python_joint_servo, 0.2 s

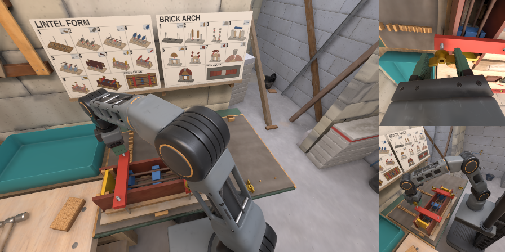R joints -42 25 82 0 73 -64, 430 330 227, 0 0 -100, -96 -27 0, 51. Torso joints 525. Base. Head -12 44. Camera 20 150 677, 70 -15 -69, -21 -98 0
arm.servo_j([-0.729, 0.433, 1.431, -0.001, 1.282, -1.111])
arm.gripper.move(0.051)
torso.move(0.525)
base.move(0.000, 0.000, 0.000)
head.move(-0.209, 0.767)

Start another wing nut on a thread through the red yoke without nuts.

arm.servo_j([-0.729, 0.442, 1.459, -0.001, 1.245, -1.110])
arm.gripper.move(0.041)
